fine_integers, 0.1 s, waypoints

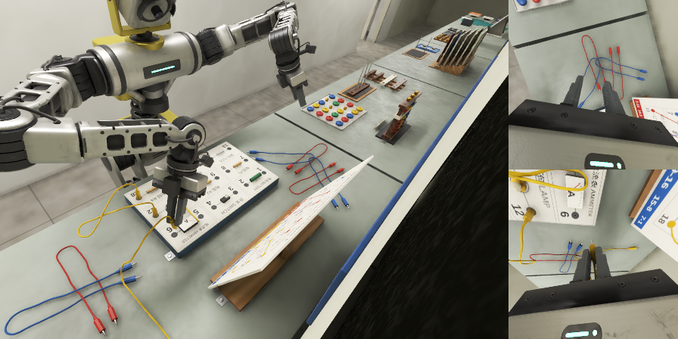R 420 -207 942, 17 -38 -91, 93 36 3, 11. L 378 329 1060, 24 41 -88, 86 -50 0, 37. Base. Camera 779 -411 1470, -44 60 -67, 74 66 11
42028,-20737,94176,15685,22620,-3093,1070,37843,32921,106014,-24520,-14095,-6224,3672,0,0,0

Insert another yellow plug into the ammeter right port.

40279,-19850,93381,14343,22483,-3695,0,37851,32920,106014,-24414,-14060,-6267,3672,3,6,4
